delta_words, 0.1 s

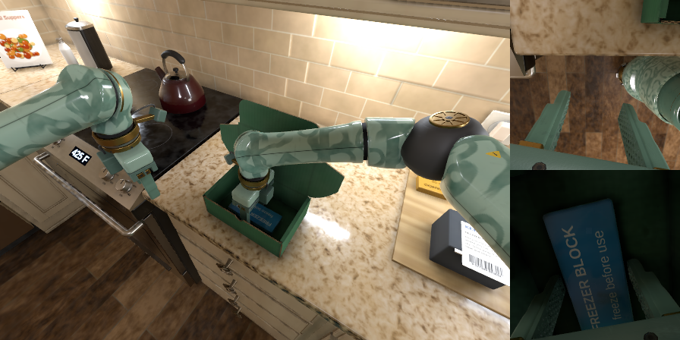R -3 491 328, 0 100 0, 56 0 83, 65. L -235 363 307, 0 100 1, 70 1 -71, 50. Base. Head 0 46. Camera 511, 0 72 70, 100 0 0

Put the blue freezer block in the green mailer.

R left 1 down 2 open 8 L right 0 B500500500
